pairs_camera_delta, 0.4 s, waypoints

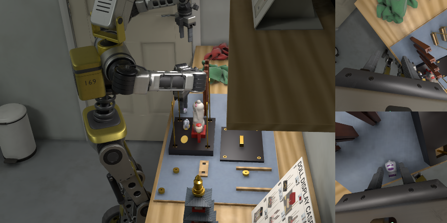R 77 -16 2150, 6 84 54, -37 52 -77, 42. L 92 -372 2211, 6 84 54, 57 42 -71, 57. Base. Camera 1186, -6 -84 -54

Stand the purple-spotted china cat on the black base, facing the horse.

R: position x=+1 y=+3 z=+2 rotation rx=+0.1 ry=+0.0 rz=-0.1 grip=-4 | L: position x=+0 y=+0 z=+0 | base forward=+0 left=+0 turn_left=+0.0
